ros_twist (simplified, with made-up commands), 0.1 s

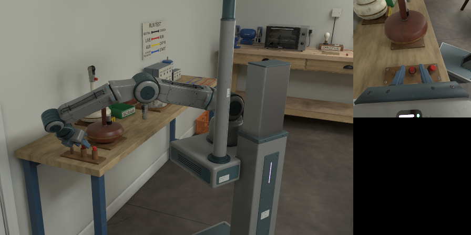R 320 550 64, 39 -59 -70, -83 -55 0, 37. Base. Camera -1016 1000 667, 78 -53 -33, -56 -83 2

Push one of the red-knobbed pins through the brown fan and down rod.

twist: {linear: {x: 0.004, y: -0.007, z: 0.002}, angular: {x: 0.00, y: 0.00, z: 0.00}}
gripper: {position: 0.037}
cmd_vel: {linear: {x: 0.000, y: 0.000}, angular: {z: 0.00}}
